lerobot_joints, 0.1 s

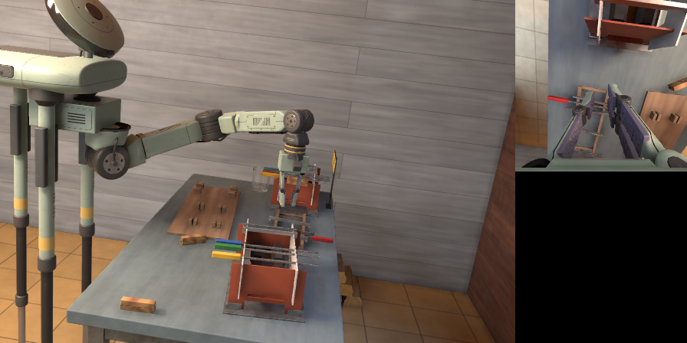R joints -42 107 81 79 75 102 40, 796 11 175, 0 -1 -100, -98 -19 0, 22. Torso joints 612. Base. Camera 815 -1494 659, -8 96 -26, 99 11 11
{"j1.pos": -42.5, "j2.pos": 106.6, "j3.pos": 80.9, "j4.pos": 78.5, "j5.pos": 74.9, "j6.pos": 101.8, "j7.pos": 40.1, "grip.pos": 18, "t1.pos": 611.9, "forward.pos": 0.0, "left.pos": 0.0, "turn_left.pos": 0.0}

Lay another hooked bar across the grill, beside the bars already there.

{"j1.pos": -47.0, "j2.pos": 106.9, "j3.pos": 81.8, "j4.pos": 76.8, "j5.pos": 74.8, "j6.pos": 101.4, "j7.pos": 31.1, "grip.pos": 18, "t1.pos": 611.9, "forward.pos": 0.0, "left.pos": 0.0, "turn_left.pos": 0.0}
